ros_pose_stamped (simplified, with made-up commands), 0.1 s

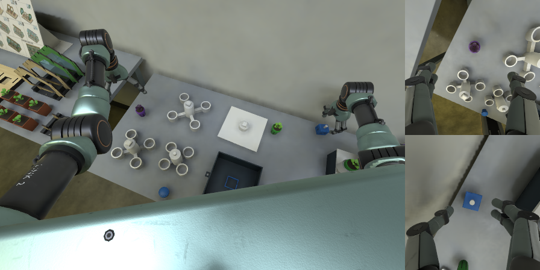R 445 -659 793, 1 -25 -97, -100 -5 0, 69, tips 0 -44 145, 12 43 147, -12 43 147. L 657 237 911, 0 0 -100, 0 -100 0, 126, tips 0 75 145, 12 -74 147, -12 -74 147. Base. Head -9 63. Camera 117 -11 1500, 45 -7 -89, -15 -99 0
right_pose: {position: {x: 0.4445, y: -0.6593, z: 0.7935}, orientation: {x: 0.719, y: -0.684, z: 0.090, w: 0.087}}
right_gripper: {position: 0.0694}
right_thumb: {thumb_x: 0.0000, thumb_y: -0.0439, thumb_z: 0.1455}
right_index: {index_x: 0.0115, index_y: 0.0427, index_z: 0.1465}
right_middle: {middle_x: -0.0115, middle_y: 0.0426, middle_z: 0.1465}
left_pose: {position: {x: 0.6569, y: 0.2365, z: 0.9111}, orientation: {x: -1.000, y: 0.000, z: 0.001, w: 0.001}}
left_gripper: {position: 0.1261}
left_thumb: {thumb_x: 0.0000, thumb_y: 0.0751, thumb_z: 0.1454}
left_index: {index_x: 0.0115, index_y: -0.0741, index_z: 0.1465}
left_middle: {middle_x: -0.0115, middle_y: -0.0741, middle_z: 0.1465}
base: {forward: 0.0000, left: 0.0000, turn_left: 0.000}
head: {pan: -0.149, tilt: 1.101}

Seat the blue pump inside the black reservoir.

right_pose: {position: {x: 0.4430, y: -0.6535, z: 0.7907}, orientation: {x: 0.779, y: -0.616, z: 0.090, w: 0.078}}
right_gripper: {position: 0.0697}
right_thumb: {thumb_x: 0.0000, thumb_y: -0.0434, thumb_z: 0.1452}
right_index: {index_x: 0.0115, index_y: 0.0430, index_z: 0.1465}
right_middle: {middle_x: -0.0115, middle_y: 0.0430, middle_z: 0.1465}
left_pose: {position: {x: 0.6566, y: 0.2367, z: 0.9112}, orientation: {x: -1.000, y: 0.000, z: 0.000, w: 0.001}}
base: {forward: 0.0000, left: 0.0002, turn_left: 0.000}
